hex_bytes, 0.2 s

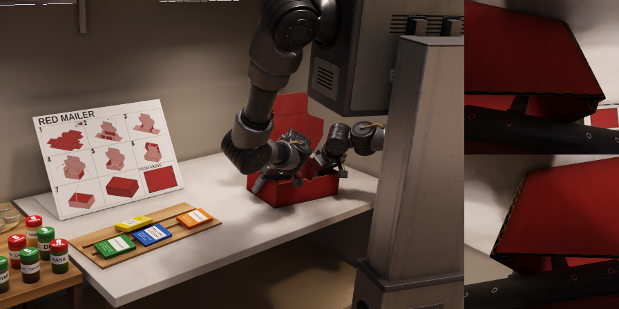R 331 712 1783, -12 84 53, -82 21 -53, 23. L 126 711 1657, -41 85 33, -83 -20 -52, 33. Base. Camera 741, 2 34 94, 100 -5 0

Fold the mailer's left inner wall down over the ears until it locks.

7E87FA7F980380F809CD77C47FC7A380F8277F4CA0800800800
